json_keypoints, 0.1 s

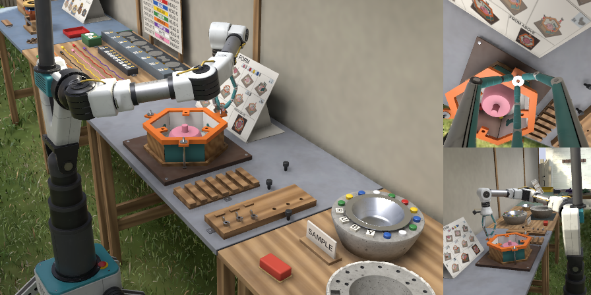R 608 -140 156, 0 0 -100, -3 -100 0, 23, tips 0 -16 199, 17 9 199, -15 9 199. Base. Camera -581 -1978 1138, 48 74 -47, 84 -55 -1
{"arm": {"points": [607.5, -140.4, 276.0, 608.4, -118.9, 156.0, 607.0, -161.5, 156.0], "thumb": [0.0, -16.2, 199.3], "index": [16.5, 9.3, 199.2], "middle": [-15.4, 9.5, 199.0]}, "base": [0.0, 0.0, 0.000]}

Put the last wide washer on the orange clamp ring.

{"arm": {"points": [607.2, -138.1, 269.1, 607.9, -124.1, 149.1, 606.9, -151.8, 149.1], "thumb": [0.0, -12.2, 197.8], "index": [9.5, 5.8, 196.7], "middle": [-9.0, 6.5, 196.5]}, "base": [0.0, -0.1, 0.000]}
